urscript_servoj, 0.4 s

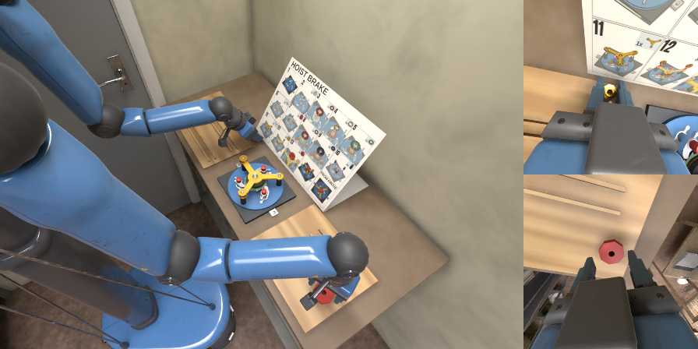R joints 32 10 91 0 -101 -54, 434 -435 65, 0 0 -100, 39 -92 0, 60. L joints -14 3 86 -11 -58 20, 566 130 28, 55 3 -84, 4 -100 0, 25. Torso joints 803. Base. Camera 210 -524 790, 30 52 -80, 86 -51 -1
servoj([0.5549, 0.1707, 1.5894, 0.0022, -1.7629, -0.9500]) # right
rq_move(91) # right
servoj([-0.2460, 0.0572, 1.5006, -0.1880, -1.0064, 0.3455]) # left
rq_move(187) # left
set_torso([0.803])
set_base([0.000, 0.000, 0.0000])

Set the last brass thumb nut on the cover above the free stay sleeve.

servoj([-0.2485, 0.0537, 1.5435, -0.1851, -1.0455, 0.3397]) # left
rq_move(203) # left
